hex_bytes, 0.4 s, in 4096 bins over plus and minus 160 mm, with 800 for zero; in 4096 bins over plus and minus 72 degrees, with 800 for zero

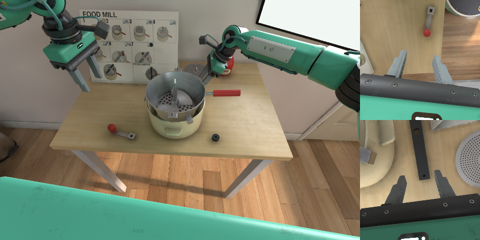R 96 462 566, -45 89 2, 6 0 100, 55. L -251 303 369, 1 100 0, -29 0 -96, 51. Base. Camera 1335, 0 80 60, 100 0 0

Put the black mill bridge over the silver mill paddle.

810841A7F7FF7FD7EE8077FC8027FE8008008008A6800800800
